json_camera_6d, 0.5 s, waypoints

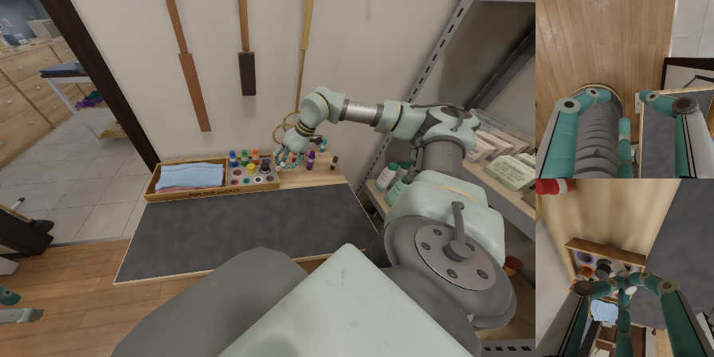R 56 -59 661, -35 59 73, -19 72 -67, 12, tips 0 -9 145, 15 7 146, -15 7 146. L -458 248 316, -11 58 81, -58 -70 42, 48, tips 0 32 147, 27 -16 147, -28 -16 147. Base. Head -36 46. Camera 545, 0 -69 -72
{"right": {"position": [0.056, -0.059, 0.661], "rotation": [0.917, 0.375, 0.137, -0.193, 0.717, -0.669], "gripper": 0.012, "thumb": [0.000, -0.009, 0.145], "index": [0.015, 0.007, 0.146], "middle": [-0.015, 0.007, 0.146]}, "left": {"position": [-0.458, 0.248, 0.316], "rotation": [-0.808, 0.420, -0.414, -0.579, -0.697, 0.423], "gripper": 0.048, "thumb": [0.000, 0.032, 0.147], "index": [0.027, -0.016, 0.147], "middle": [-0.028, -0.016, 0.147]}, "base": [0.000, 0.000, 0.000], "head": [-0.621, 0.800]}

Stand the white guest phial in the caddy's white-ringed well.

{"right": {"position": [0.007, -0.058, 0.659], "rotation": [0.684, 0.648, -0.334, -0.632, 0.298, -0.716], "gripper": 0.000, "thumb": [0.000, -0.006, 0.144], "index": [0.002, 0.004, 0.140], "middle": [-0.002, 0.004, 0.140]}, "left": {"position": [-0.458, 0.248, 0.316], "rotation": [-0.808, 0.421, -0.413, -0.579, -0.697, 0.422], "gripper": 0.048, "thumb": [0.000, 0.032, 0.147], "index": [0.027, -0.016, 0.147], "middle": [-0.027, -0.016, 0.147]}, "base": [0.000, 0.000, 0.001], "head": [-0.621, 0.800]}
